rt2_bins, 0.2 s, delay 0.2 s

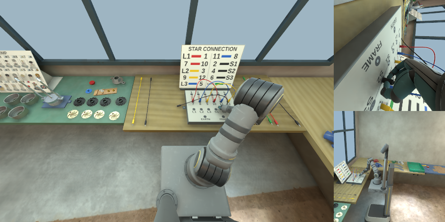R 430 -222 50, 64 -27 -72, 39 92 0, 3, tips 15 26 90, 16 45 92, 6 38 53. Base. Head 0 57. Camera 9 158 664, 54 0 -84, 0 -100 0

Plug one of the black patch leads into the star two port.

0 130 127 127 128 128 128 255 129 130 126 129 126 125 128 128 128 128 128 128 128 128
